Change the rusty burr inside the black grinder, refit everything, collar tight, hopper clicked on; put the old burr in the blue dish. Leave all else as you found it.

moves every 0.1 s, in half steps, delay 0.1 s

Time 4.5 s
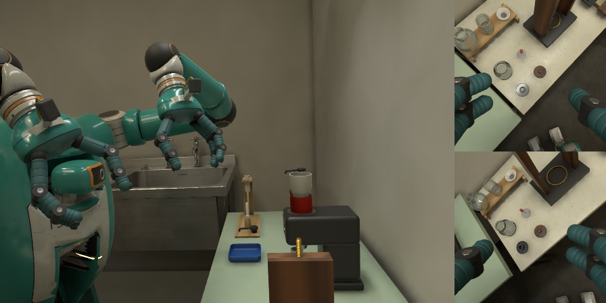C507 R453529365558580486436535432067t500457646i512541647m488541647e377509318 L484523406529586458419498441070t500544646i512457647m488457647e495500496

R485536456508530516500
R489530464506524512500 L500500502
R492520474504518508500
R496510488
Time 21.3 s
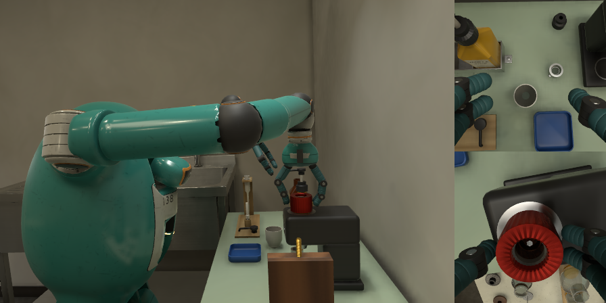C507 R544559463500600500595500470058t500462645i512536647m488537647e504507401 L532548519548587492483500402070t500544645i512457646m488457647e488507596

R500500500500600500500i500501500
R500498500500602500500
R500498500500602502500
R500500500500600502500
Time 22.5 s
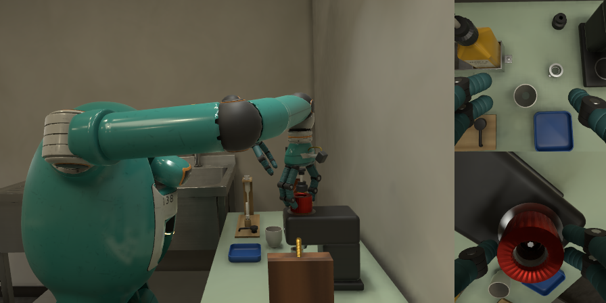C507 R545559463500600500413500451058t500462645i512537647m488537647e504506401 L532548519548587492483500402070t500544645i512457646m488457647e488507596

R500500500500600502500
R500502500500602502500
R500500500500602502500
R500498500500600502500
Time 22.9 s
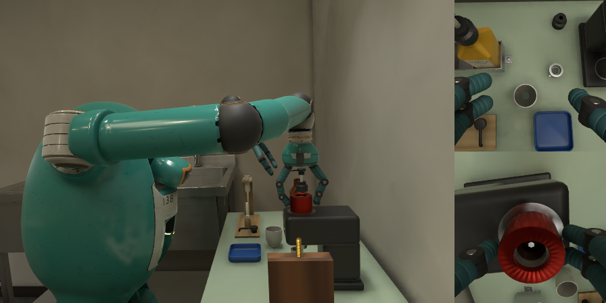C507 R545559463500600500403500526058t500462645i512537647m488537647e504507401 L532548519548587492483500402070t500544645i512457646m488457647e488507596

R500498500500600500500
R500500500500600500500
R500500500500602502500
R500500500500602502500
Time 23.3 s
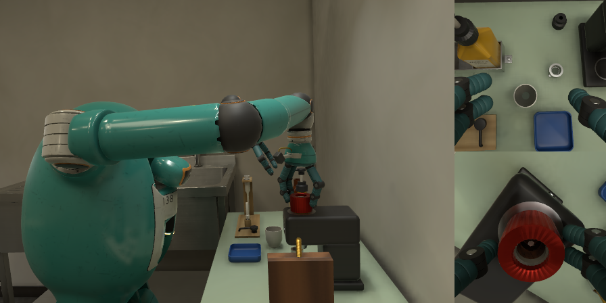C507 R545559463500600500449500586058t500462645i512537647m488537647e504507401 L532548519548587492483500402070t500544645i512457646m488457647e488507596

R500500500500594502500
R500500500500558500500
hold
R500500500500502500500
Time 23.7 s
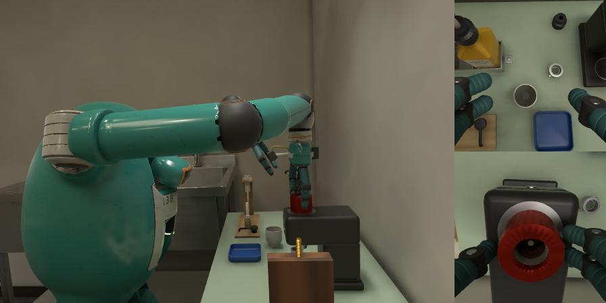C507 R545559463500600500501500600058t500462645i512537647m488537647e504507401 L532548519548587492483500402070t500544645i512457646m488457647e488507596

hold
Rt500504500i500496500m500496500
R500500500500496500500t500512500i500488500m500488500
R500500500500490500500t500505500i500496500m500496500
R500500500500484500500t500509498i500493498m500493498
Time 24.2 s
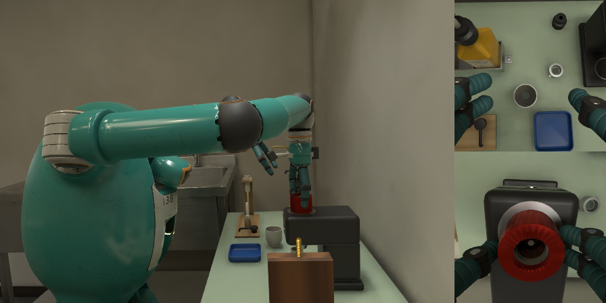C507 R545559463500600500499500600049t500466646i512533647m488532647e504507401 L532548519548587492483500402070t500544645i512457646m488457647e488507596

R500502500500476500500t500522493i500483495m500484495
R500500500500458500500t500534487i500473492m500474492
R500500500500438500500t500534487
R500500500500418500500t500535486i500471491m500473492
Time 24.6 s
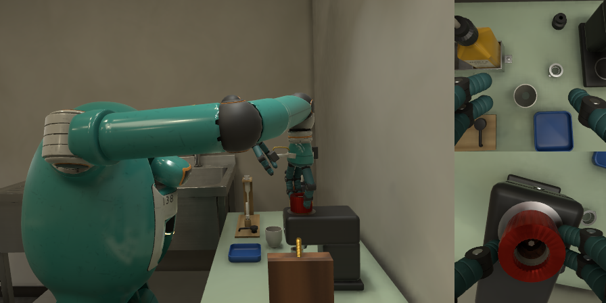C507 R545559463500600500473500596047t500468645i512532646m488531646e504507401 L532548519548587492483500402070t500544645i512457646m488457647e488507596

R500498500500404498500
R498498500500398498500
R498498500500396498500
R498498500500396498500
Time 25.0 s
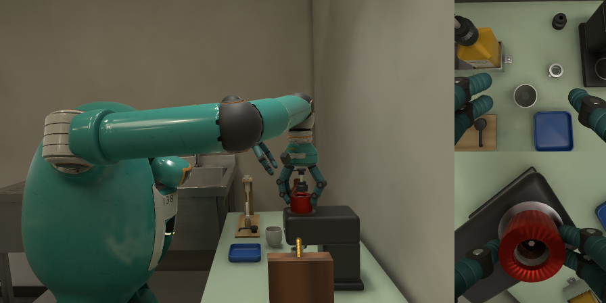C507 R545559463500600500416500554046t500468645i512532646m488531646e504507401 L532548519548587492483500402070t500544645i512457646m488457647e488507596

R500498498500396498500
R500498498500396498500
R500498498500396498500
R500498498500396498500
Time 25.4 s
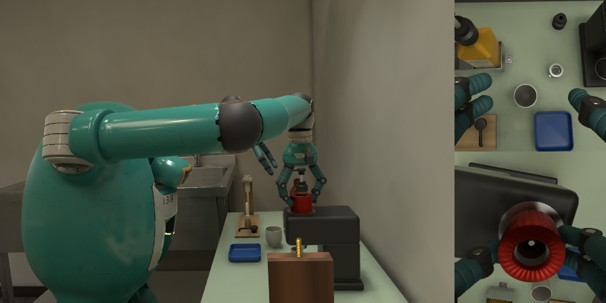C507 R545559463500600500403500477046t500468645i512532646m488531646e504507401 L532548519548587492483500402070t500544645i512457646m488457647e488507596

R500498498500396498500
R500498496500394498500
R500498496500396498500
R502498496500396498500
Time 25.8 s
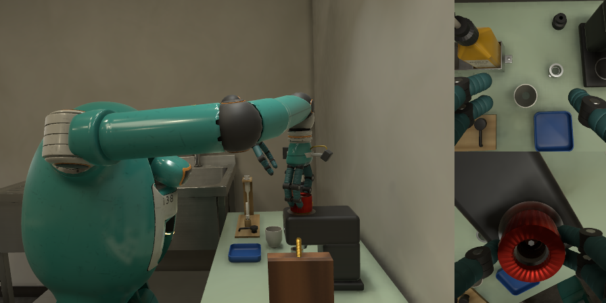C507 R544559464499600500449499414046t500468645i512532646m488531646e504507401 L532548519548587492483500402070t500544645i512457646m488457647e488507596

R502498496502396498500
R502498496502396498500
R502498496502396498500
R504498498502396498500
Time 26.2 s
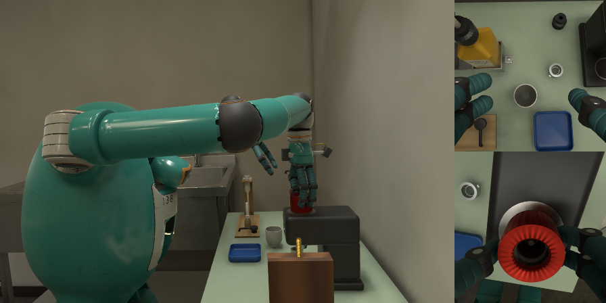C507 R544559463500600499526500403046t500468645i512532646m488531646e504507401 L532548519548587492483500402070t500544645i512457646m488457647e488507596

R504498498502396498500
R504498498502396498500
R504498498502396500500
R504498498500396500500
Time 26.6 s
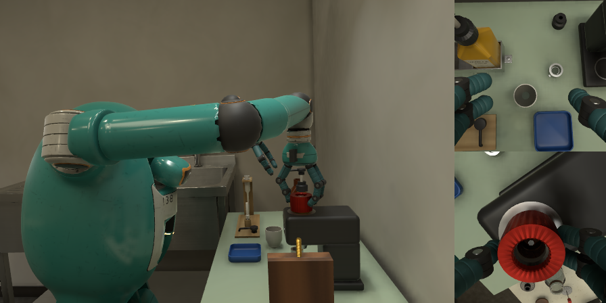C507 R544559463500600500587500451046t500468645i512531646m488531646e504507401 L532548519548587492483500402070t500544645i512457646m488457647e488507596

R504498500500396500500
R504498500502396500500
R504498500502396500500
R504498500500396498500
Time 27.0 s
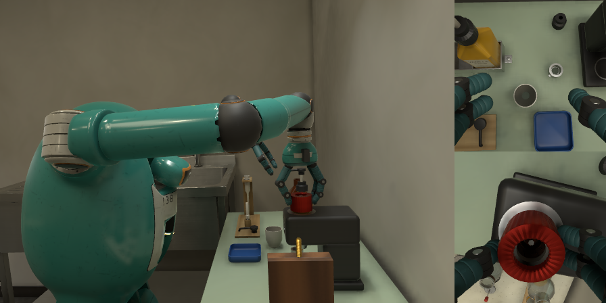C507 R544559463500600500596500528046t500468645i512531646m488531646e504507401 L532548519548587492483500402070t500544645i512457646m488457647e488507596

R502498500500404498500
R502498500500440500500
hold
hold
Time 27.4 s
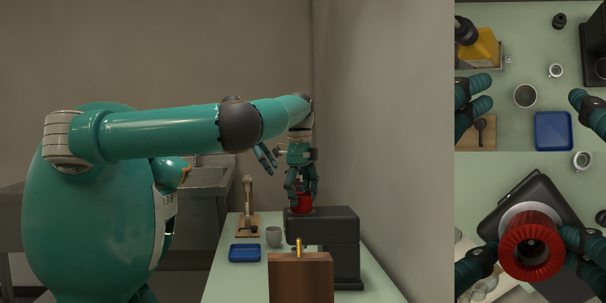C507 R544559463500600500566500575046t500468645i512532646m488531646e504507401 L532548519548587492483500402070t500544645i512457646m488457647e488507596

R502500502500500500500
hold
Rt500527491i500478495m500480495
R502498502500504500500t500510498i500492499m500493499
R502498502500510500500t500499500i500501500m500501500
R502500500500524500500t500498500i500502500m500502500
